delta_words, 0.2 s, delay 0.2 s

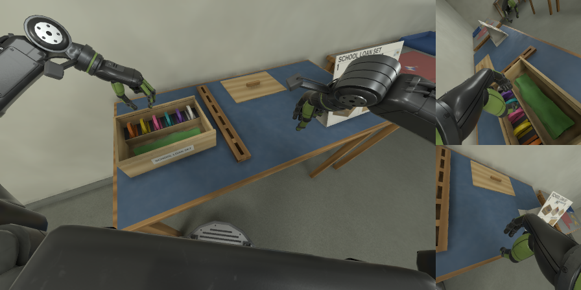R 259 330 334, 0 100 0, 28 0 96, 33, tips 14 23 124, 24 71 125, 6 71 125, -10 40 66, -21 39 59. L -250 309 390, 6 100 0, -96 6 -26, 34, tips 15 -23 124, 23 -71 125, 6 -71 125, -10 -40 66, -21 -39 60. Base. Camera 520, 0 81 59, 100 0 0

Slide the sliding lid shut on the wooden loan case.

R right 1 down 1 away 1 tipaway 0 close 1t500500500i500500500m500500500r500500500l500500500 L right 1 away 1 tipaway 0t500500500i500500500m500500500r500500500l500500500 B513475570
